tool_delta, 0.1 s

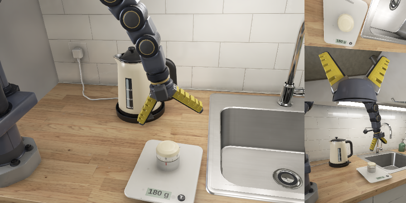R 24 336 496, 23 97 -4, 97 -23 -5, 88. Camera 537, -3 51 86, 100 5 0

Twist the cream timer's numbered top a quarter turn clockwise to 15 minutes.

R522479515489498468499
